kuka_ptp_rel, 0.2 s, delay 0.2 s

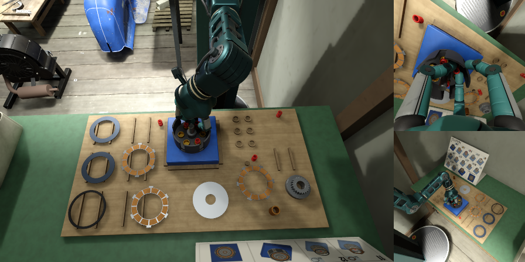R joints -13 7 94 -39 -101 -103, 412 12 918, -9 2 -100, -27 96 4, 18, tips 0 -16 152, 18 11 153, -14 8 152. Torso joints 831. Base. Camera 715 92 1450, -45 -12 -89, -24 97 -1

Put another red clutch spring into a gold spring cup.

GRIP(17.3)
SET_thumb({thumb_x 0.0, thumb_y -3.4, thumb_z 0.9})
SET_middle({middle_x -2.7, middle_y 1.9, middle_z 2.4})
